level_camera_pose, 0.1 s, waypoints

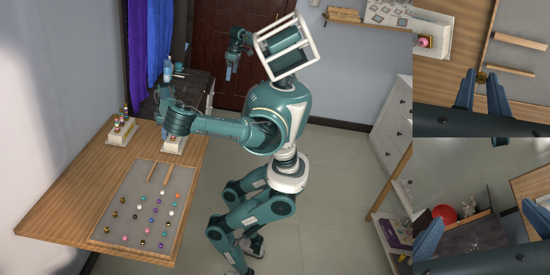R 187 583 1435, 0 100 0, -34 0 -94, 110. L -106 729 1050, 0 100 -1, -16 -1 -99, 17. Base. Camera 883, 6 57 82, 100 -10 0
R547646609500600500466500406110 L473682512500600499484499401017 B500500500

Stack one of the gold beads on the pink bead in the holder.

L479677533500600500484500401012
